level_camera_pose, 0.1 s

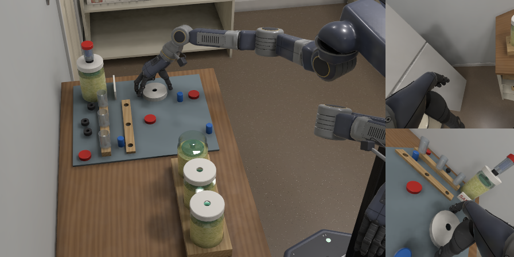R -144 1271 1604, 0 100 0, -97 0 -26, 96, tips 15 -12 123, 24 106 124, 6 107 126, -10 40 66, -21 39 59. L 421 1074 813, 0 100 0, 61 0 79, 96, tips 15 12 123, 21 -106 124, 4 -106 125, -13 -107 122, -28 -104 102. Base. Camera 2158, 0 67 74, 100 0 0
R464818651500600500403500474096t500500500i500500500m500500500r500500500l500500500 L605769453500600500561500579096t500500500i500500500m500500500r500500500l500500500 B500500500

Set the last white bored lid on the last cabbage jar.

Rr500500499
